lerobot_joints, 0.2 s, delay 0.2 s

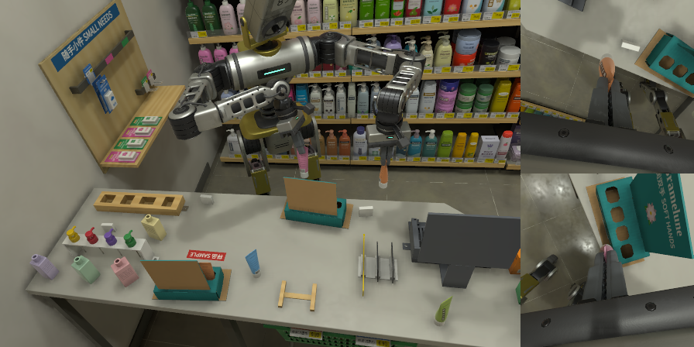R joints 97 23 -87 123 76 -85 45, 366 6 217, 34 18 -92, 81 -56 19, 2. L joints 89 38 -76 81 -93 103 28, 517 214 223, 0 0 -100, -25 -97 0, 2. Torso joints 465. Base. Camera 1286 -220 1027, -73 6 -68, 22 96 -15
{"right_j1.pos": 96.8, "right_j2.pos": 22.5, "right_j3.pos": -87.5, "right_j4.pos": 123.5, "right_j5.pos": 76.2, "right_j6.pos": -84.6, "right_j7.pos": 44.7, "right_grip.pos": 2, "left_j1.pos": 89.1, "left_j2.pos": 37.7, "left_j3.pos": -76.4, "left_j4.pos": 80.9, "left_j5.pos": -92.8, "left_j6.pos": 103.0, "left_j7.pos": 28.1, "left_grip.pos": 2, "t1.pos": 464.6, "forward.pos": 0.0, "left.pos": 0.0, "turn_left.pos": 0.0}

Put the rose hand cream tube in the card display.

{"right_j1.pos": 92.2, "right_j2.pos": 22.7, "right_j3.pos": -92.0, "right_j4.pos": 115.9, "right_j5.pos": 69.9, "right_j6.pos": -78.0, "right_j7.pos": 34.9, "right_grip.pos": 4, "left_j1.pos": 89.1, "left_j2.pos": 37.8, "left_j3.pos": -76.4, "left_j4.pos": 81.0, "left_j5.pos": -92.8, "left_j6.pos": 103.0, "left_j7.pos": 28.1, "left_grip.pos": 3, "t1.pos": 464.9, "forward.pos": 0.0, "left.pos": 0.1, "turn_left.pos": 0.0}
